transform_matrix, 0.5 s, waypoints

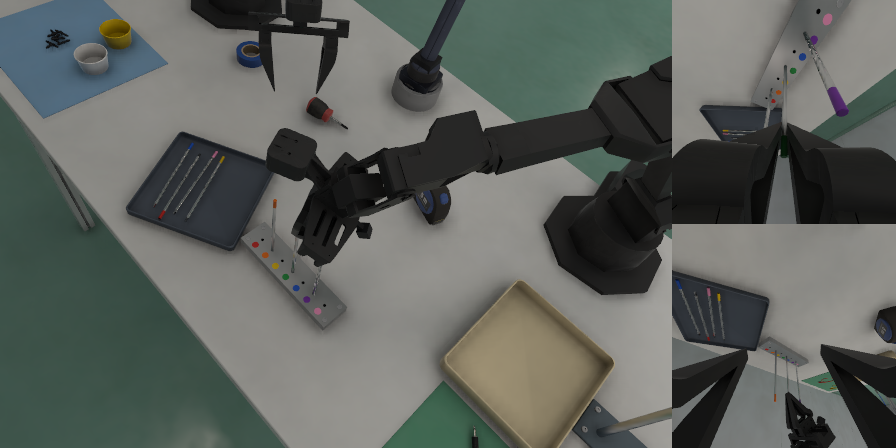R 311 -78 168, 40 37 -84, -68 74 0, 66. L 499 94 142, 17 -45 -87, 94 34 1, 4. Camera 785 295 713, -48 -25 -84, -63 77 14
right matrix: -0.620 -0.677 0.397 0.311 -0.570 0.736 0.365 -0.078 -0.539 0.000 -0.842 0.168; gripper: 0.066
left matrix: -0.292 0.941 0.174 0.499 0.824 0.339 -0.453 0.094 -0.485 0.011 -0.874 0.142; gripper: 0.004

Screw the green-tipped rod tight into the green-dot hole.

right matrix: -0.620 -0.677 0.396 0.311 -0.571 0.736 0.364 -0.078 -0.538 0.000 -0.843 0.167
left matrix: 0.352 0.914 -0.200 0.498 0.793 -0.405 -0.456 0.095 -0.498 0.002 -0.867 0.142; gripper: 0.000
